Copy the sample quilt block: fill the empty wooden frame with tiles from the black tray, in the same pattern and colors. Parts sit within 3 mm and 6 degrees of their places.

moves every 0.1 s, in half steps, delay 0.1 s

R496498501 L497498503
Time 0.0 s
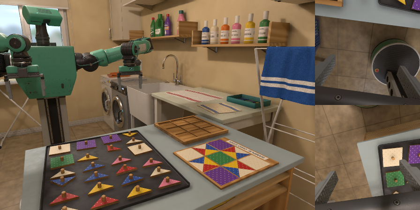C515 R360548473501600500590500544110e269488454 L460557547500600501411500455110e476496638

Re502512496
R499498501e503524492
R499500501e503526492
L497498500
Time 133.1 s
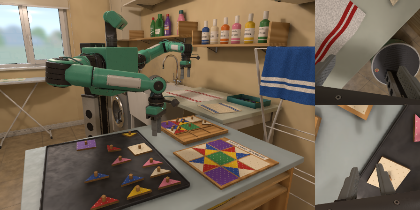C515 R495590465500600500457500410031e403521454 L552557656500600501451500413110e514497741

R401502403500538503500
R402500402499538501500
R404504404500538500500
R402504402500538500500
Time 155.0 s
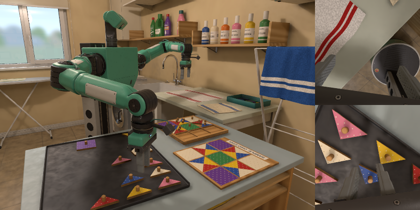C515 R486593401500600500464501407031e410525454 L552557656500600501451500413110e514497741

R483520469
R494518490499498499500
R497512500
hold
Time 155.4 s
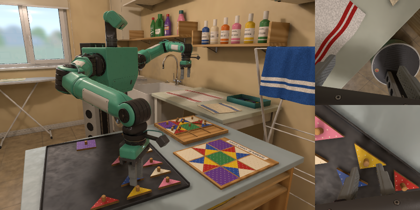C515 R482597393500600500468500405031e414528455 L552557656500600501451500413110e514497741

hold
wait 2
R500498503
R501498504
hold
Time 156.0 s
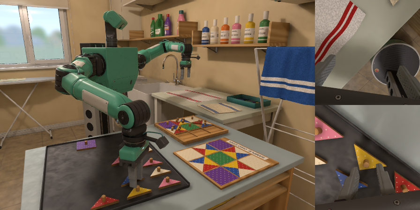C515 R482598393500600500468500405031e413528455 L552557656500600501451500413110e514497741

hold
hold
R500514503
R500528503
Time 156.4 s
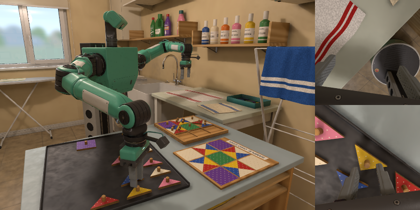C515 R482598393500600500468500405031e413528455 L552557656500600501451500413110e514497741

R500530503
R499520501500500500469
R497510503
hold
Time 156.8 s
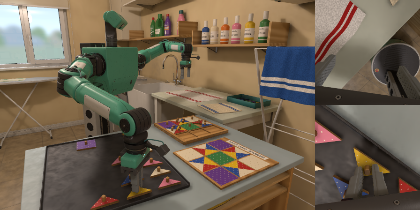C515 R483604393500600500468500405011e415531455 L552557656500600501451500413110e514497741

hold
R499496501
R499474501
R501448504
R506438519500504500500
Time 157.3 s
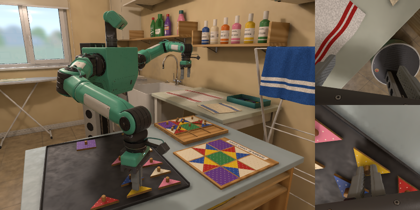C515 R483601393500600500468500405011e414530455 L552557656500600501451500413110e514497741

R513448536500510500500
R529462560500518500500
R542472580500524500500
R552482601500532500500e499484499
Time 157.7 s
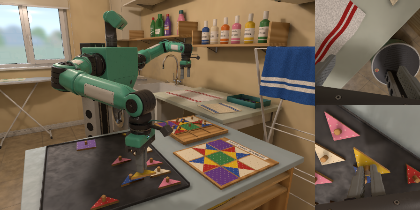C515 R487591403500600500459500409011e410525454 L552557656500600501451500413110e514497741

R558488614500536500500e508488500
R562490621500536500500e520490504
R562492621500536500500e528494504
R562492621501538499500e535494506
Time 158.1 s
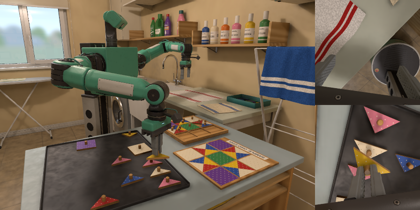C515 R499589426500600499438499421011e410522454 L552557656500600501451500413110e514497741

R564496623501538499500e548494508
R562496621500538500500
R562496621500538500500
R561496620501538499500
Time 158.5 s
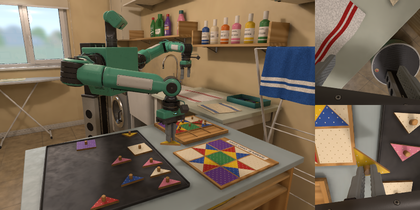C515 R513588451500600499419499441011e419521456 L552557656500600501451500413110e514497741

R562498621501536499500
R564498620500536500500
R562500621500538500500e583498533
R561502620500538500500e586494539
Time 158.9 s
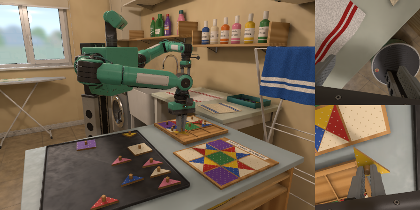C515 R526588476500600500406500465011e433521460 L552557656500600501451500413110e514497741

R561502620500538500500
R564502620500538500500
R561504620500536497500
R561504620500536497500
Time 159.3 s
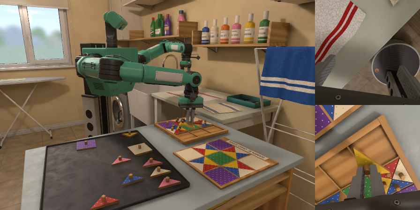C515 R539589502499600500400499491011e450520469 L552557656500600501451500413110e514498741

R561504617500536497500
R555508607500534500500
R546512591500528500500
R532514566501522499500
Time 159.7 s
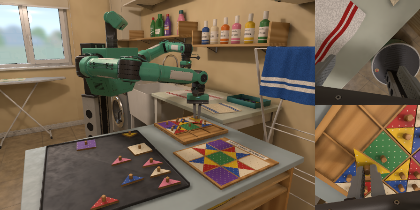C515 R552591525499600500401499516011e467522483 L552557656500600501451500413110e514498741

R520516544500514497500
R510514520
R501512507500502500500
R497506500
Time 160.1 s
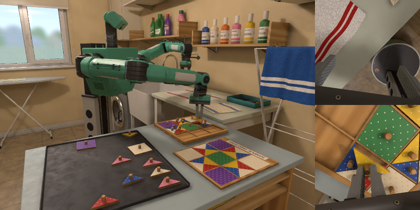C515 R556594533500600500403500525011e474524490 L552557656500600501451500413110e514498741

hold
hold
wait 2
R497498497
R496498496
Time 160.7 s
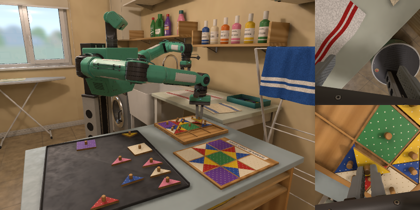C515 R556595534500600500403500525011e474525491 L552557656500600501451500413110e514498741

hold
hold
hold
R496512498
R495526497
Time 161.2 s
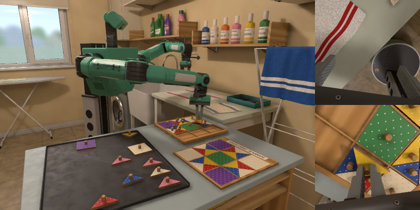C515 R556595533500600500403500525011e474525490 L552557656500600501451500413110e514498741

R495526497
R497516500
R499508501
R500504503
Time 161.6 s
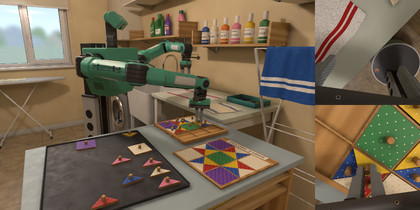C515 R556600533500600500403500525011e474528490 L552557656500600501451500413110e514498741

R499502501
R497502500
R496504498
R496504498
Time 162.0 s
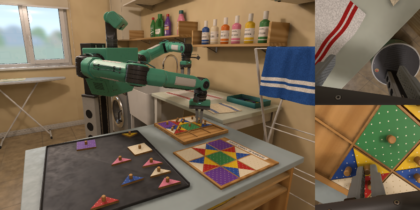C515 R556601533500600500403500525011e474528491 L552557656500600501451500413110e514498741

R496502498
hold
hold
R497500500500500500511
hold
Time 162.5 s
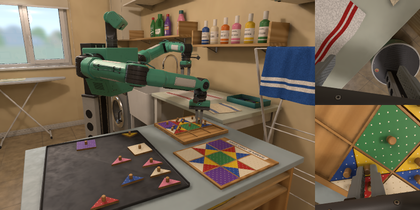C515 R556602533500600500403500525011e474529491 L552557656500600501451500413110e514498741

hold
hold
R497488500
R497470500
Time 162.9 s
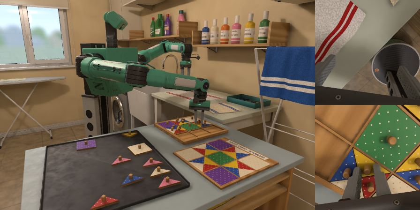C515 R556602533500600500403500525022e474529491 L552557656500600501451500413110e514498741

R491458492499498499509
R476460482500496500500
R457466463500490500500
R438470445501484499500
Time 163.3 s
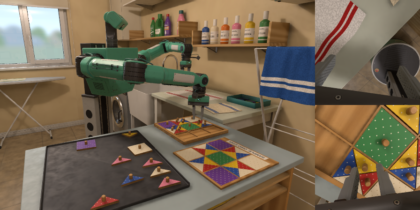C515 R553594531500600500403500523031e472525488 L552557656499600501451500413110e514498741

R419478430501478499500e429478432
R403484418501474501500e414482427
R393488410501470501500
R392494409501470501500
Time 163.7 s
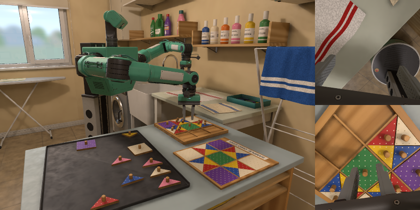C515 R536590515500600500400500506031e457520474 L552557656499600501451500413110e514497741

R392496406501470501500
R392498406500470503500
R391500407499470501500
R392502409500470500500
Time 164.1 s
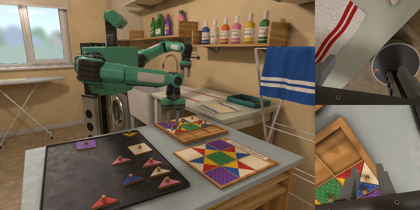C515 R514590496500600500401500484031e433520460 L552557656499600501451500413110e514497741

R392504409501470501500e377500473
R392506409501470501500e381498483
R399508413500472500500
R411512424500476500500
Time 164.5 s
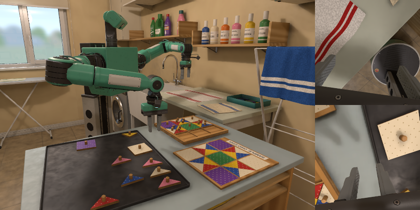C515 R492591476500600500407500463031e406520454 L552557656500600501451500413110e514497741

R430518439500480500500
R449524457499486501500
R470524476499492501500
R486520491
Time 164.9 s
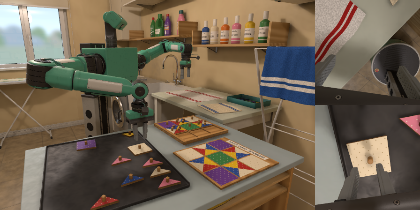C515 R479595465500600500412500452031e388522454 L552557656500600501451500413110e514498741

R496514498
R499504501500500500500
hold
R499498501
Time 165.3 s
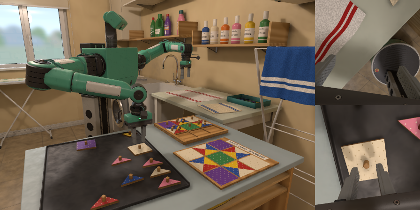C515 R478598464500600500413500451031e387523454 L552557656500600501451500413110e514498741

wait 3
R500500503
hold
R500498503
hold
hold
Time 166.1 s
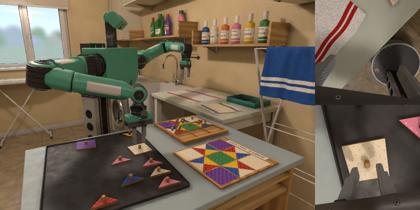C515 R478598464500600500413500451031e388524454 L552557656500600501451500413110e514498741

R499514501
R500528500
R499530501
R499520501500500500469
hold
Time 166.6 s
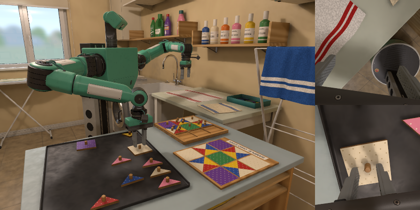C515 R479603464500600500413500451031e389525454 L552557656500600501451500413110e514498741

hold
hold
R497496500
R497474500e501486499
R501448501
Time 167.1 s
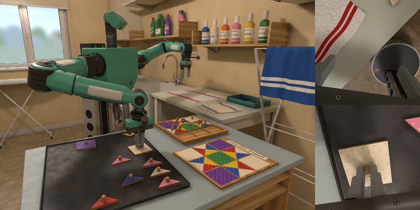C515 R479604464500600500413500451011e389525454 L552557656500600501451500413110e514498741

R514440509
R527448519
R549460528
R567470537
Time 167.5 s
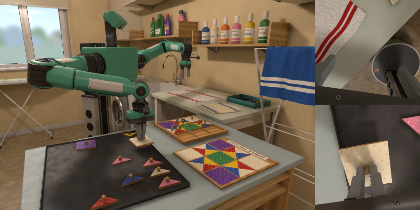C515 R481593466500600500413500451011e390522454 L551557656500600501451500413110e514497741

R585480548
R596488554e613490509
R603494558
R603496558
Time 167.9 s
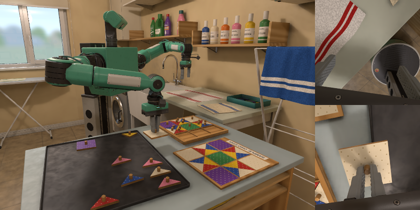C515 R498589475499600500413500451011e409520454 L552557656500600501451501413110e514497741

R600500558
R599504557
R591508551499502499500
R577512544
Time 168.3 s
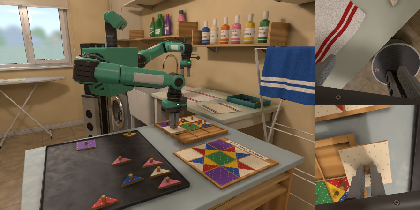C515 R520589488499600500413500451011e432520460 L552557656500600501451500413110e514498741

R555516532
R537520521
R516518509
R503514503
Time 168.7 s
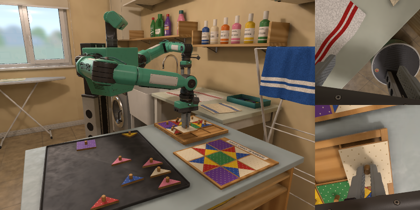C515 R533593495499600500412499452011e445523466 L552557656500600501451500413110e514498741

R496506498
hold
hold
hold
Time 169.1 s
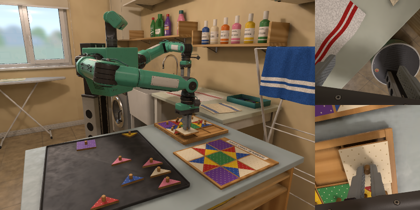C515 R534595495500600500412500452011e446524467 L552557656500600501451500413110e514498741

hold
hold
R496498498
hold
R496498498
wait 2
R499512501e505500503
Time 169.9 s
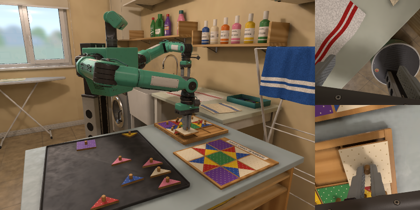C515 R533595495500600500412500452011e446524466 L552557656500600501451500413110e514498741

R497526503
R497526503
R497516500
R497506497
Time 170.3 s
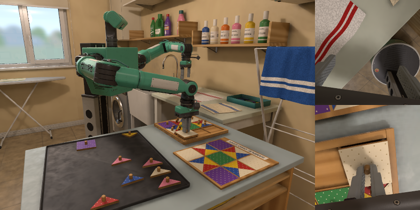C515 R533599496500600500412500452011e447525467 L552557656500600501451500413110e514498741

R496502493
hold
R497504497
R497506500
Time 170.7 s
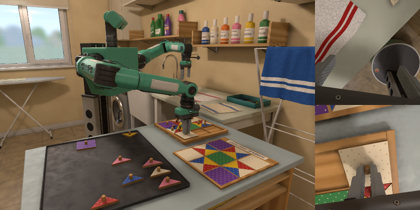C515 R533600495500600500413500452011e446525467 L552557656500600501451500413110e514498741

R497508500
hold
hold
hold
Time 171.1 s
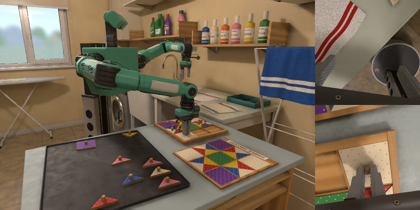C515 R533602495500600500412500452011e447526467 L552557656500600501451500413110e514498741

R497500500500500500510
hold
hold
hold
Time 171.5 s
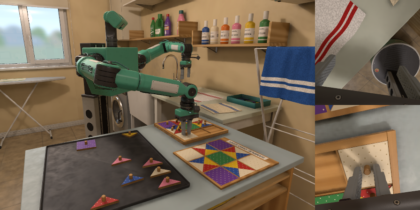C515 R533602495500600500412500452021e447526467 L552557656500600501451500413110e514498741

R497488500
R497470500
R495458491500500500510
R487460477
R477468456
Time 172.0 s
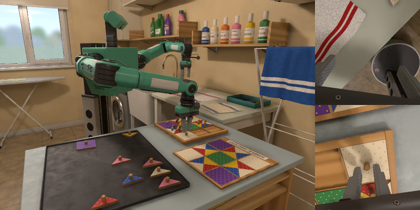C515 R533597494500600500412500452026e446524466 L552557656500600501451500413110e514498741

R466472434501502499500
R456476411
R448484394500502500500
R443490385500504500500
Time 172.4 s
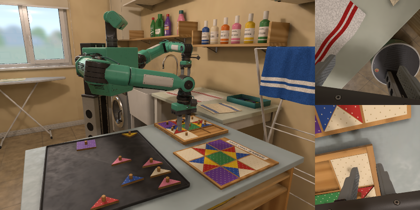C515 R527591482500600500412500452031e437522462 L552557656500600501451500413110e514498741

R442494383500504500500e439496479
R443498382500504500500e446494484
R445500383
R445502383499504501500
